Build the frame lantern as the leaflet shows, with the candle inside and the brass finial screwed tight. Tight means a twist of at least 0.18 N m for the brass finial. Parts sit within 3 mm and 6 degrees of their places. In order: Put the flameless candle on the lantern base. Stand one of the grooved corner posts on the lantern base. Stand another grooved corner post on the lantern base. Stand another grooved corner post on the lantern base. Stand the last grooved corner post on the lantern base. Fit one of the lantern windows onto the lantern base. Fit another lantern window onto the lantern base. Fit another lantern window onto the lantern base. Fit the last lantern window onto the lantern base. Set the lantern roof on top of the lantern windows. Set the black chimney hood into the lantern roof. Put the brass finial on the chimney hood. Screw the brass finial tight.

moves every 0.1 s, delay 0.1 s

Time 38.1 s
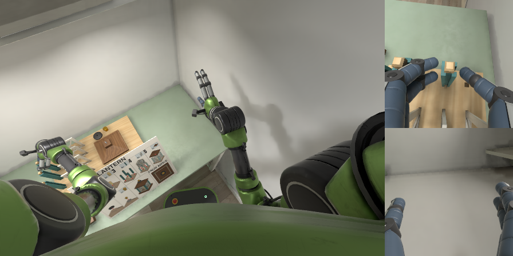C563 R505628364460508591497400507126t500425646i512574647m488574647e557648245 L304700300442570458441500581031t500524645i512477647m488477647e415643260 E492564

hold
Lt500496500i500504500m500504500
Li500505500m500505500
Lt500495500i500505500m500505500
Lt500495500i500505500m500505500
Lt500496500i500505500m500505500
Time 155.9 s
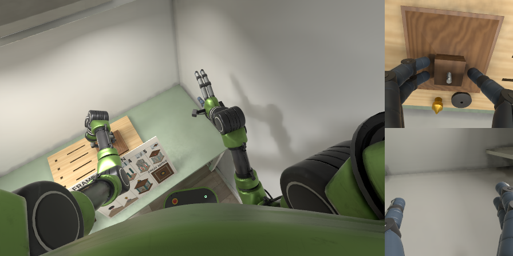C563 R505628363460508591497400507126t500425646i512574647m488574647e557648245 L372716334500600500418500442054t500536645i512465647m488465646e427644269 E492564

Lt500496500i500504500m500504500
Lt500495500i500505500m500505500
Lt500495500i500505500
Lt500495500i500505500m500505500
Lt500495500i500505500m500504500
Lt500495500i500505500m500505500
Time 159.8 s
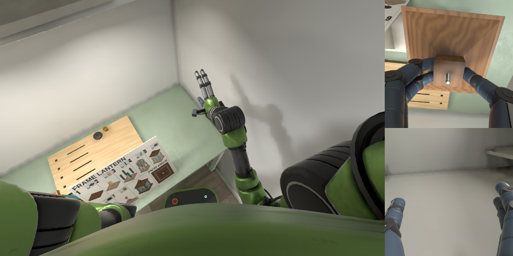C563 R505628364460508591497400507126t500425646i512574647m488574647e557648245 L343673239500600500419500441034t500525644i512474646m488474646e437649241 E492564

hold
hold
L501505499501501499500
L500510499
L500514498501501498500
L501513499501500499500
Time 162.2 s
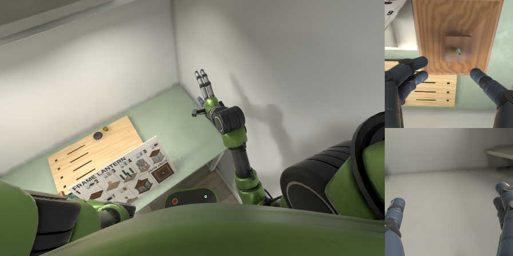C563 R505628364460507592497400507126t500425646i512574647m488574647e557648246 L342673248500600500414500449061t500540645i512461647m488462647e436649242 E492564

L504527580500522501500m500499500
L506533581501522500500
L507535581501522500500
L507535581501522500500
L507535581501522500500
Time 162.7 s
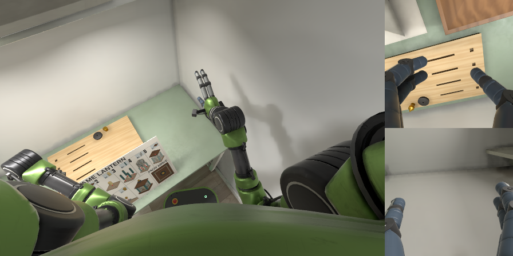C563 R505628364460508592497400507126t500425646i512574647m488574647e557648245 L342684280499600499403499477063t500541646i512461647m488461647e434649245 E492564

L507535581501522500500
L507535581502522500500
L507535581501522500500
L507535580501521500500
L507535581501521500500
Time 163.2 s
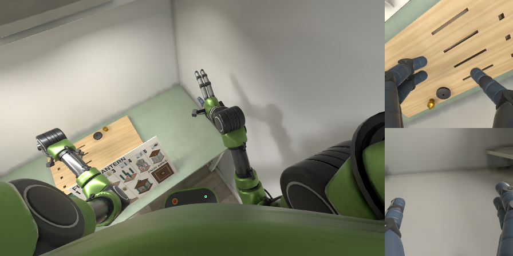C563 R505628364460508592497400507126t500425646i512574647m488574647e557648245 L344698312499600499400500506063t500541646i512461647m488461647e428647253 E492564

L507535580501521499500
L507533577502521500500
L506531572502520500500
L506525559502516500500
L504518544501512500500
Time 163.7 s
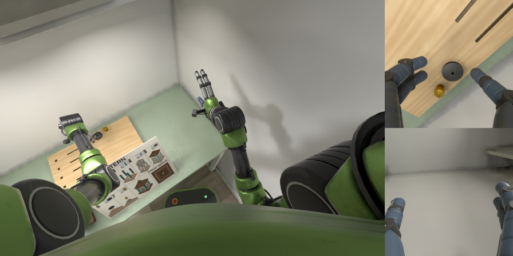C563 R505628363460508591497400507126t500425646i512574647m488574647e557648245 L346711342500600499406500534063t500541646i512461647m488461647e418641269 E492564

L503510526501507500500
hold
hold
hold
hold
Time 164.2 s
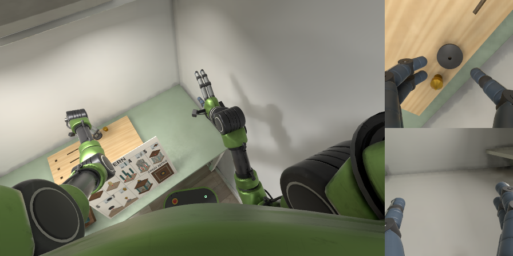C563 R505628363460508591497400507126t500425646i512574647m488574647e557648245 L347715351500600500409500541063t500541646i512461647m488461647e414637278 E492564

hold
L500507499
L500515500
L500524500
L500528500
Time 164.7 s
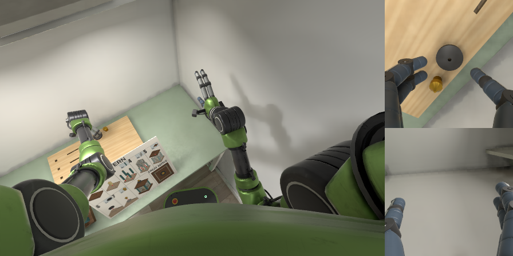C563 R505628363460508591497400507126t500425646i512574647m488574647e557648245 L346718351500600500409500541063t500541646i512461647m488461647e413636278 E492564

L500527499
L500522500
L500514499
hold
hold
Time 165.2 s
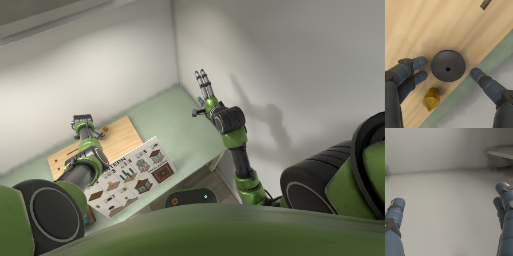C563 R505628363460508591497400507126t500425646i512574647m488574647e557648245 L346727352500600500409500541063t500541646i512461647m488461647e409632283 E492564

hold
L501499499
hold
Lt500496500i500504500m500504500
Lt500495500i500505500m500505500
Lt500495500i500505500m500505500
Lt500495500i500505500m500505500
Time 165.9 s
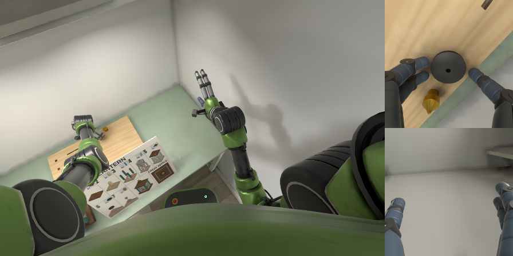C563 R505628363460508591497400507126t500425646i512574647m488574647e557648245 L346728352500600500409500541055t500537646i512464647m488464647e409632283 E492564

Lt500495500i500505500m500505500
Lt500494500i500505500m500505500
Lt500494500i500505500m500505500
Lt500499500i500506500m500501500
Lt500494498i500505499m500504499
Li500504499
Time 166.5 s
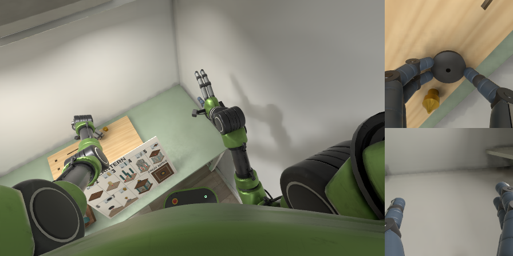C563 R505628363460508591497400507126t500425646i512574647m488574647e557648245 L346728352500600500409500541043t500531646i512471647m488470647e409632283 E492564

Lt500493498i500504499m500505499
Li500504499
Lt500496500i500505499m500504500
Lt500496499i500505499m500505499
Lt500495499i500505499m500505499
Lt500494499i500506499m500506499
Lt500493498
L501499498t500492498i500507499m500507499
L501490496t500491498i500508499
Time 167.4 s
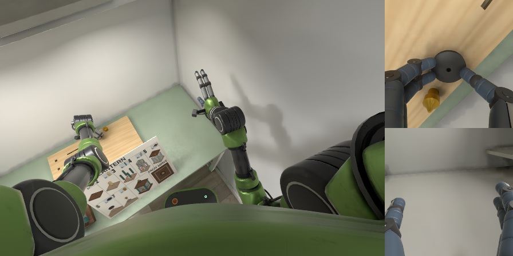C563 R505628363460508591497400507126t500425646i512574647m488574647e557648245 L346727352500600500409500541034t500525644i512473646m488473646e409632284 E492564

L500478490500498500500i500509498m500508498
L500466473500495500500t500490497m500509498
L500458454500491500500t500489497i500510497
L500456437500488500500t500488496i500511497m500510498
L500454427500486500500
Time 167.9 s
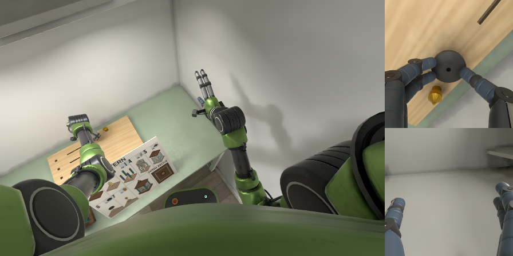C563 R505628363460508591497400507126t500425646i512574647m488574647e557648244 L346719345500600500407500537034t500525645i512473647m488474646e415638274 E492564

L500454423500485500500t500486495i500512496m500511497
L500455422499484500500
L500455422499484500500t500485495i500513496m500513496
L499455422499484499500t500484494i500514496
L499455421499484499500
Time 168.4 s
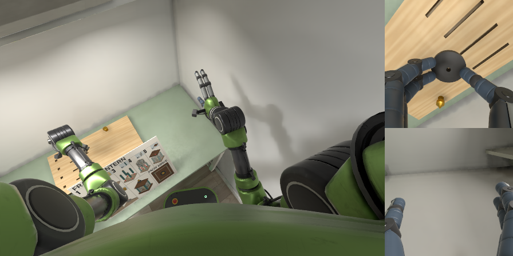C563 R505628364460507591497400507126t500425646i512574647m488574647e557648245 L346702317500600501402499518034t500525645i512473647m488474646e427647255 E492564

L499455421499484500500t500482493i500516495m500515495
L500456421499484500500
L500455421499484500500
L499455421499484500500
L499455421499483500500
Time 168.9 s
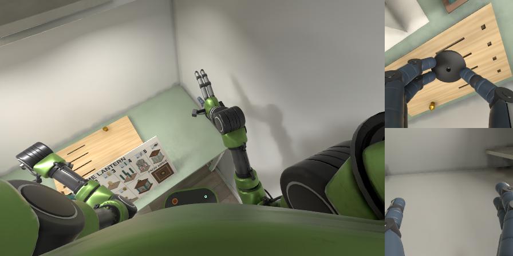C563 R505628364460507591497400507126t500425646i512574647m488574647e557648245 L345685287500600501400500497034t500525644i512473647m488474646e436649245 E492564

L499457421499483499500
L498459420499484499500
L497467421498484499500
L495477424499485500500
L494490437499488500500
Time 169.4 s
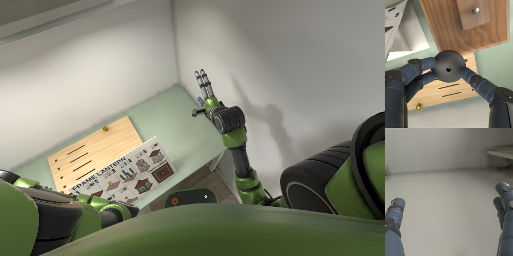C563 R505628364460508591497400507126t500425646i512574647m488574647e557648245 L345668257500600501403500475034t500525644i512473647m488474646e438649242 E492564

L494499452500491500500
L496503470
hold
hold
L500500498499499501500
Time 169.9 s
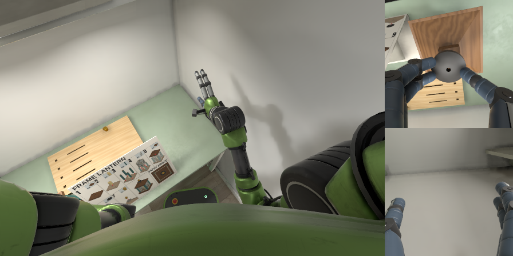C563 R505628364460507591497400507126t500425646i512574647m488574647e557648245 L343667239501600501407501464034t500525644i512473647m488474646e437649241 E492564

hold
L501499499
hold
L501500499
L501504499500500499500
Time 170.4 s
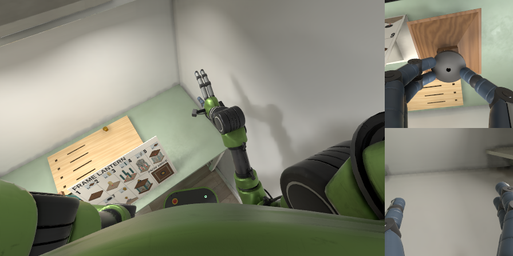C563 R505628364460508591497400507126t500425646i512574647m488574647e557648245 L343667238500600500407500463034t500525644i512473647m488474646e437649241 E492564

L500509499500500498500
L500512499
L500514499
L501514499
L501513499
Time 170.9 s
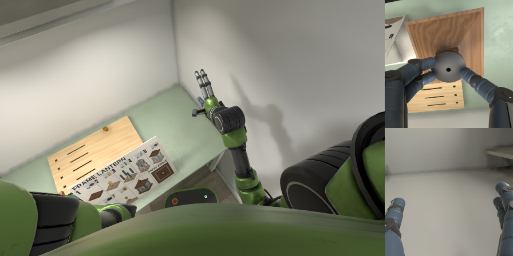C563 R505628364460508591497400507126t500425646i512574647m488574647e557648245 L343671238502600500407501463034t500525644i512473647m488474646e437649241 E492564

L501509499
hold
hold
hold
hold
hold
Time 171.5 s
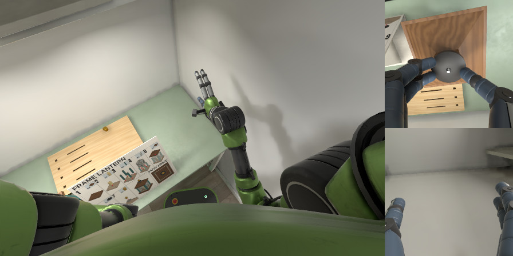C563 R505628364460508591497400507126t500425646i512574647m488574647e557648245 L343674238502600500407501463034t500525644i512473647m488474646e439649241 E492564

L501498500t500487496i500511497m500511497
Lt500499499i500503499m500502499
L501496500t500506501i500496500m500496500
L501489501t500508501i500495500m500495500
L501483505500501500500
L502483520500505500500
L503489538500510501500t500501500i500499500
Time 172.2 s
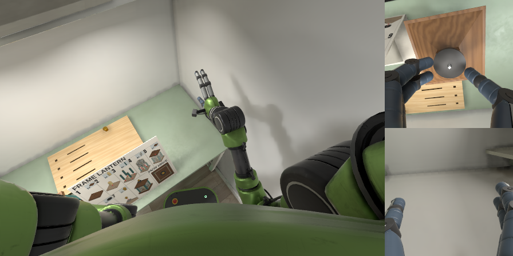C563 R505628364460508591497400507126t500425646i512574647m488574647e557648245 L343671239501600500407501464045t500532645i512469646m488470646e438649241 E492564

L506499557500515501500
L508509570500518501500
L510519577500519501500
L511526578501519500500
L512531578501519500500
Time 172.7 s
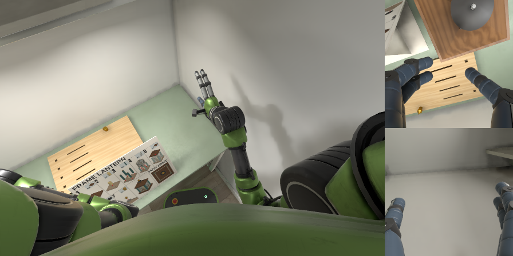C563 R505628364460508592497400507126t500425646i512574647m488574647e557648245 L345672263500600498401500484046t500532645i512469646m488469646e438649242 E492564

L513533577501519500500
L513532578501520500500
L512532578501520500500
L512531579502520500500
L512532578502519500500
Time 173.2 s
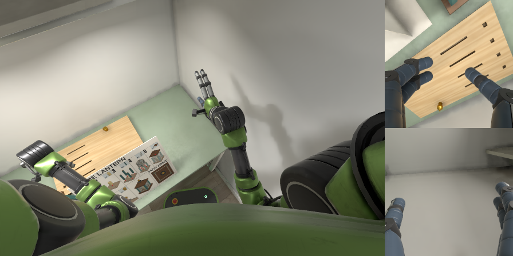C563 R505628364460508592497400507126t500425646i512574647m488574647e557648245 L349685294500600498401500510046t500532645i512469646m488469646e436649245 E492564

L512532578502519500500
L512532578501519500500
L512532578501520500500
L512532578501520500500
L512532578502520500500
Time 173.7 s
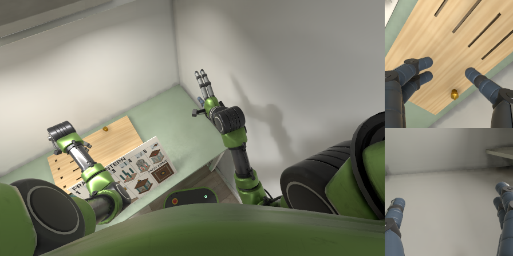C563 R505628364460508592497400507126t500425646i512574647m488574647e557648245 L352698325500600498407501536046t500532645i512469646m488469646e428647255 E492564

L512532577502519500500
L511530574502518500500
L511528568501517500500
L509522555501514500500
L507516541501511501500
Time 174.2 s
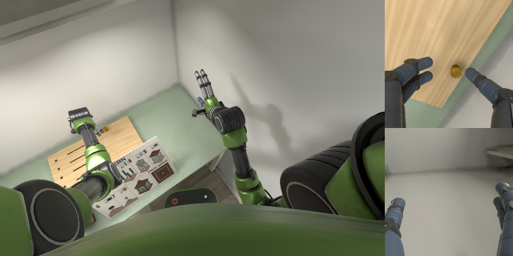C563 R505628363460508591497400507126t500425646i512574647m488574647e557648245 L356711354500600499418501558046t500532645i512469646m488469646e420641272 E492564

L504509524
hold
L501500503501501500500
hold
hold
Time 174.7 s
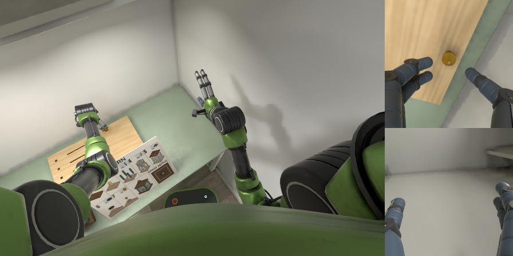C563 R505628363460508591497400507126t500425646i512574647m488574647e557648245 L357714362500600500423500564046t500532645i512469646m488469646e416636281 E492564

hold
L500507499t500497500i500503500m500503500
L500515499t500495499
L500524499t500497500
L500528499t500494499i500505499m500505499
L501527499t500501500i500501500m500500501
